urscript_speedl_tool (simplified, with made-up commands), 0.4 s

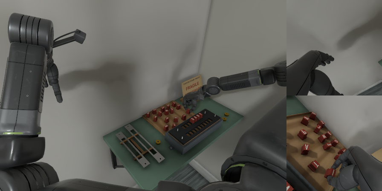R 268 656 828, 0 100 0, -78 0 63, 6, tips 15 31 124, 16 59 125, 6 43 72, -10 41 64, -21 40 58. L -279 291 464, 0 100 0, 61 0 -79, 96, tips 15 12 123, 21 -106 124, 4 -106 125, -13 -107 122, -28 -104 102. Base. Camera 704, 0 56 83, 100 0 0

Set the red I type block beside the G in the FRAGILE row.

right: speedl(in_tool([0.096, -0.049, -0.159, 0.11, -0.12, 0.18]), a=5)
right: rq_move(255)
right: set_thumb([0.002, 0.003, 0.000])
right: set_index([0.000, -0.003, -0.001])
right: set_middle([0.000, 0.001, -0.010])
right: set_ring([0.000, 0.000, -0.009])
right: set_little([0.000, 0.000, -0.009])
left: speedl(in_tool([0.000, 0.000, 0.000, 0.00, 0.00, 0.00]), a=5)
left: rq_move(0)
left: set_thumb([0.000, 0.000, 0.000])
left: set_index([0.000, 0.000, 0.000])
left: set_middle([0.000, 0.000, 0.000])
left: set_ring([0.000, 0.000, 0.000])
left: set_little([0.000, 0.000, 0.000])
set_base([0.000, 0.000, 0.000])
